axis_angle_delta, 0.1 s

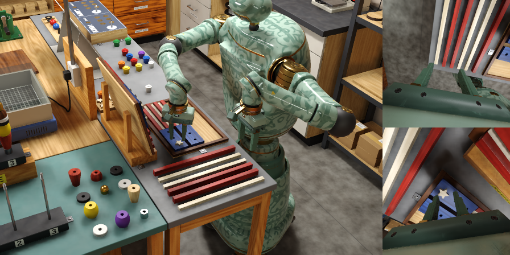R 489 131 58, 0 0 -100, 80 -60 0, 34. L 360 379 162, -1 0 -100, 1 -100 0, 60. Base. Camera 1143 1408 1101, -40 -72 -57, -88 47 3

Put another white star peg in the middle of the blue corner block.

right position: 0.6 -4.3 0.4; rotation: -0.01 0.02 -1.00 2.0
left position: 0.0 -0.1 0.0; rotation: 1.00 -0.01 0.03 0.1
base: 0.0 0.0 0.0
